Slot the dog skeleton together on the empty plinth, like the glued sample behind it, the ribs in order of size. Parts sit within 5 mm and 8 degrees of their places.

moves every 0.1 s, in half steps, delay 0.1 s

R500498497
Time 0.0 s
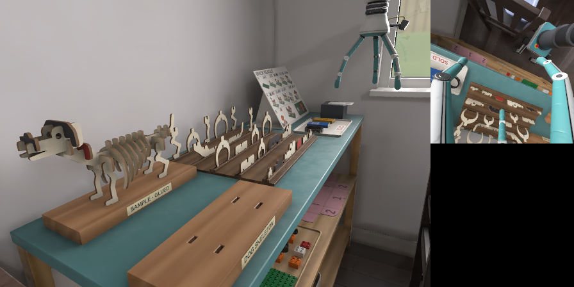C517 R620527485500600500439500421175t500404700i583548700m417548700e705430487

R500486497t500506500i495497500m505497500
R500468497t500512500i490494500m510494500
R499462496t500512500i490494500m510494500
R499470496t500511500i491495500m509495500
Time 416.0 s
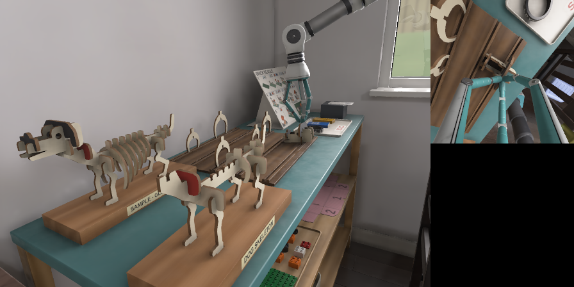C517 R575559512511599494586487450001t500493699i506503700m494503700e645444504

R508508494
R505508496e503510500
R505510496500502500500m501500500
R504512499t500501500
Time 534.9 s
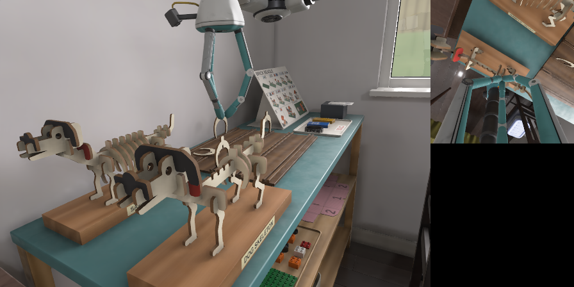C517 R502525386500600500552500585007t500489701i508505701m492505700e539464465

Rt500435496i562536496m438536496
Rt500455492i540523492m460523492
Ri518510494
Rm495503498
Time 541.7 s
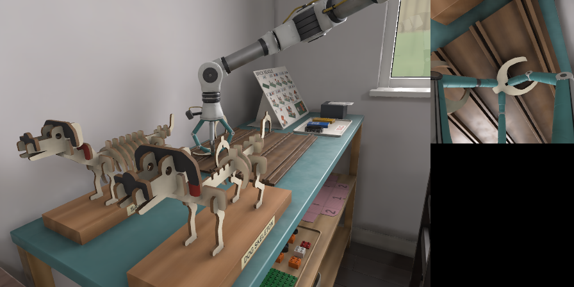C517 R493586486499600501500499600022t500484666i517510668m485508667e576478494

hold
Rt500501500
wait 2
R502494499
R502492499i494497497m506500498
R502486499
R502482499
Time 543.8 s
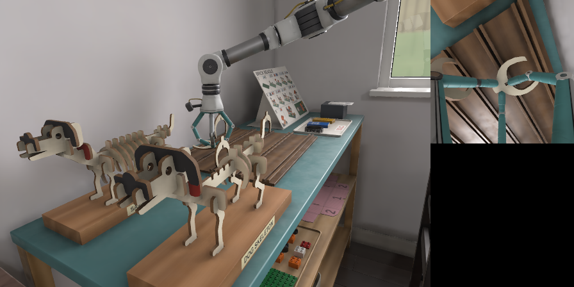C517 R493580488499600501500499600022t500485666i517509667m485508667e578475496

R535492543
R542492546500498500500
R554490545500488500500
R565490539500476500500
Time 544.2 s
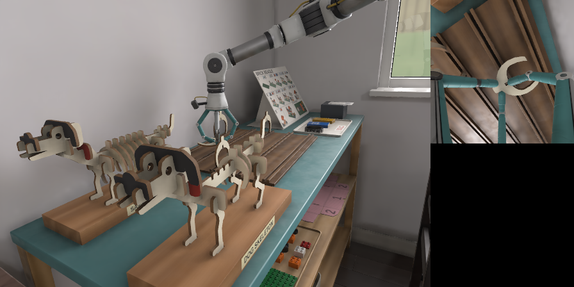C517 R498579495499600501500499600022t500485666i517509667m485508667e583473499

R576490528500466500500
R585490513500462500500
R592492498500462500500
R597492482500460500500
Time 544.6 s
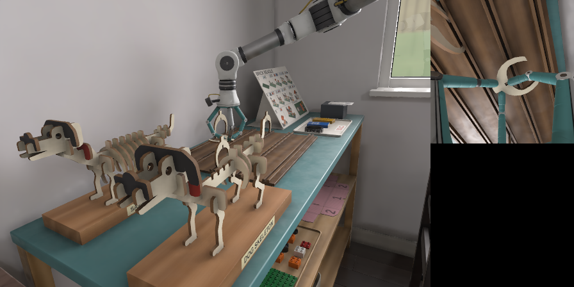C517 R509578500498600501485499599022t500485666i517509667m485508667e593470503

R596492468500460500500
R598492454499460498500
R593492440499462498500
R591494431500462497500
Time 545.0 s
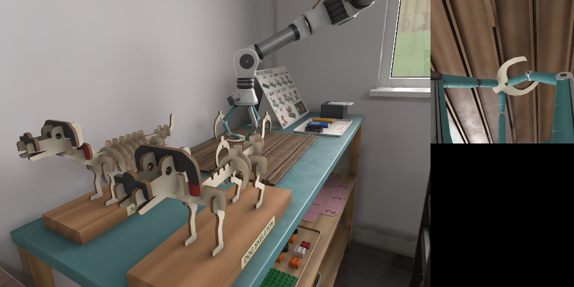C517 R523577497498600501464498593022t500485666i517509667m485508667e605464506

R584494422500460497500
R580494414499460498500
R574494406499460498500m504500498
R568494401499460498500
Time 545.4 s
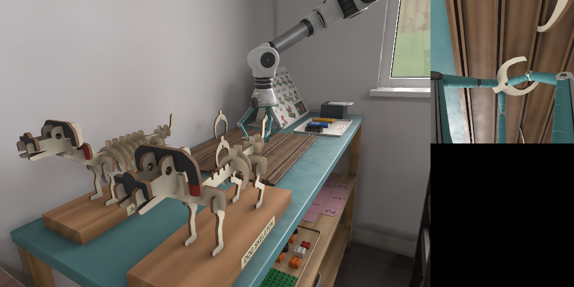C517 R537577486499600501445499583022t500485666i517509667m485508667e613459507

R562496396499462498500
R554496392499462498500m503499499
R546498388500462500500
R539498385500460500500
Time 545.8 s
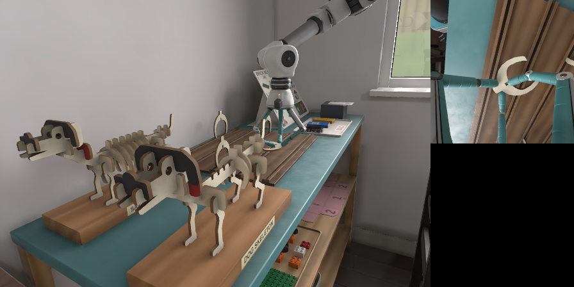C517 R548576471499600500428499570022t500485666i517509667m485508667e615458508

R529498385499460498500
R519498386499460498500
R507500387499460498500e437538490
R498500388500460500500e428544484
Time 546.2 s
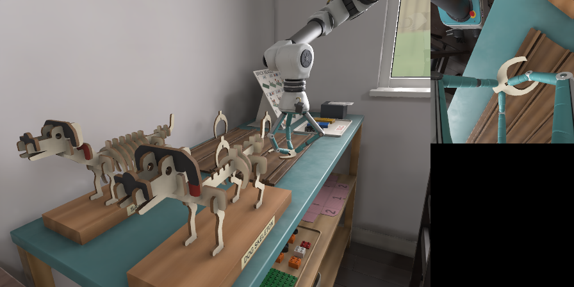C517 R553577453499600500415499552022t500485666i517509667m485508667e610462507

R489500393500460500500m503499498
R484502396502460499500
R480502400500460500500
R473502405500462500500
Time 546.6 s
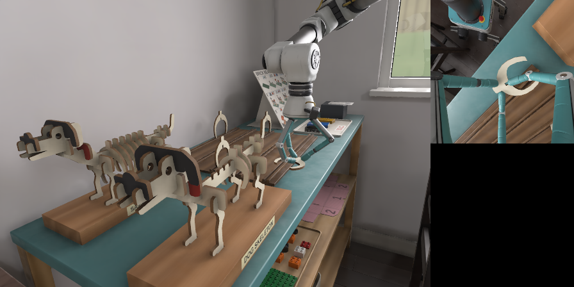C517 R552577436500600500405500532022t500485666i517509667m485508667e598470504

R469502413500462500500
R467502420500464500500
R467504427500472500500
R468504431
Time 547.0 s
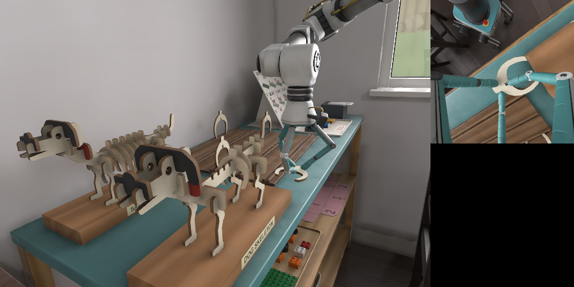C517 R547578422500600500401500512022t500485666i517509667m485508667e584478498

R470504440
R472502446
R475502454
R477502460
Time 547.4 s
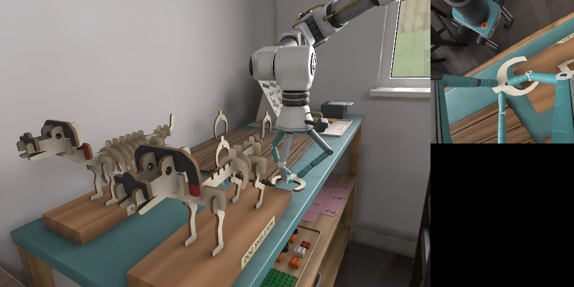C517 R543579412500600500400500505022t500485666i517509667m485508667e574484492

R484500472
hold
hold
hold
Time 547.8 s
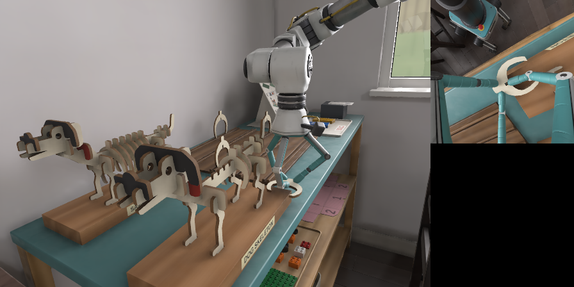C517 R539579407500600500400500505022t500485666i517509667m485508667e570486488

hold
R502502499
R500506500
R500510500
R500510500
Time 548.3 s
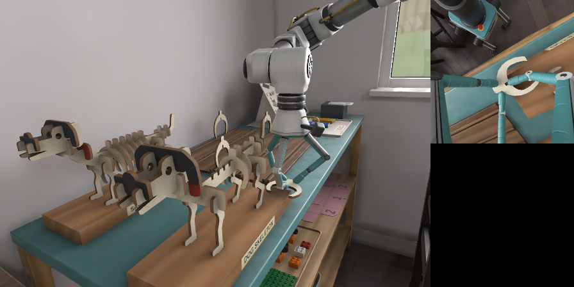C517 R539580407500600500400500505022t500485666i517509667m485508667e570486488

R502508499
R502506499
hold
hold
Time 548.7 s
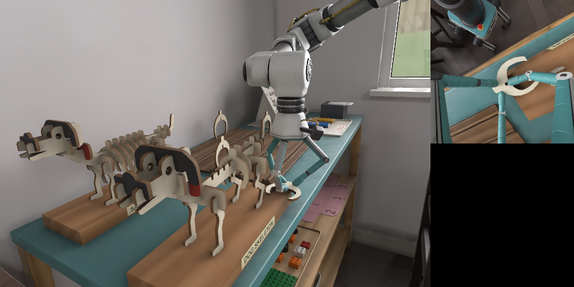C517 R539581407500600500400500505022t500485666i517509667m485508667e570487488

hold
hold
Ri498499500m502500500
Ri499500500m501500500
Rt500499500i501501500m499500500
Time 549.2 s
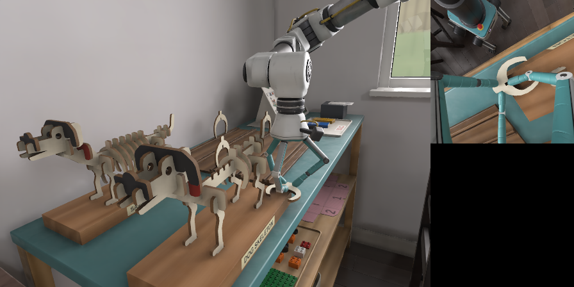C517 R539582407500600500400500505022t500485666i517509668m485508667e570487488

Rt500498500i502501500m498501500
Rt500497500i503501500m497502500
Rt500492501i506503500m493504500
Rt500492501i504503500m494504500
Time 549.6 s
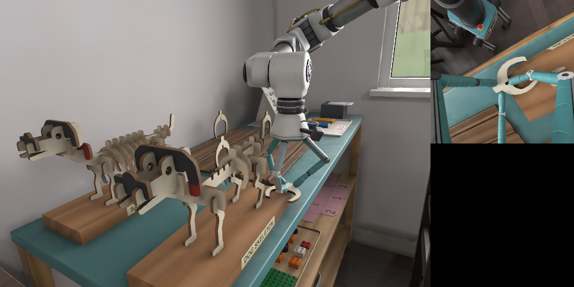C517 R539582407500600500400500505027t500482666i520511668m483509667e570487488

Rt500494501
hold
Rt500499500
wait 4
R500494497
R502486496
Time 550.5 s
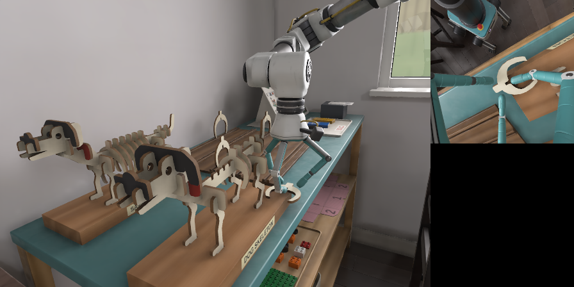C517 R539582407500600500400500505039t500474667i523513668m477513667e570487488

R502476496
R503468500
R506466505
R510470510
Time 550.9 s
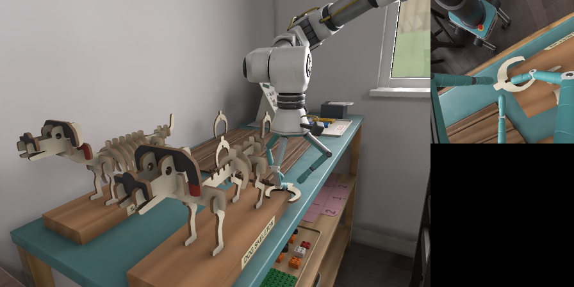C517 R539578407500600500400500505039t500474667i523513668m477513667e570486488

R509480508
R506488505
hold
hold
